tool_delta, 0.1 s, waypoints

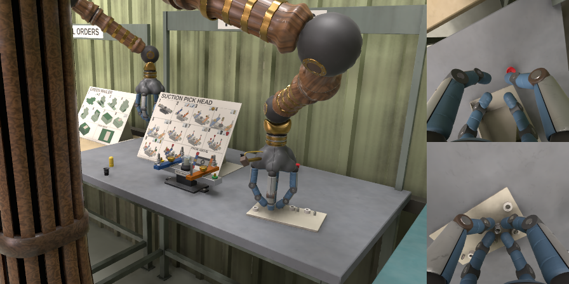R 187 473 1073, 0 100 0, 24 0 97, 23, tips 0 -21 179, 22 0 179, 0 22 178, -21 0 179. L -283 369 1779, 0 100 0, 30 0 95, 42, tips 0 31 179, 31 0 178, 0 -30 179, -30 0 179. Base. Camera 507, 1 26 96, 100 -3 0

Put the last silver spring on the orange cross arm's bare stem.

R500500500500500499484t500510500i490500500m500493500r510500499 L500500500500500501501t500500500i500499500m500500500r500500500 B500500500
